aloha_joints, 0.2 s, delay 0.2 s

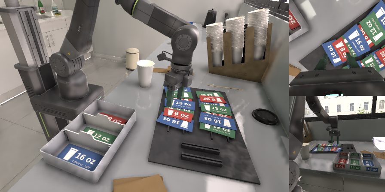R joints 3 39 73 0 69 22, 603 -97 97, 0 0 -100, 43 90 0, 60. Torso joints 450. Base. Camera 630 -626 448, -22 80 -55, 96 29 4
[0.059, 0.673, 1.267, 0.000, 1.203, 0.382, 0.54, 0.450, 0.000, 0.000, 0.000]

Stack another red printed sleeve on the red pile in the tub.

[0.026, 0.791, 1.188, 0.003, 1.156, 0.021, 0.54, 0.450, 0.000, 0.000, 0.000]
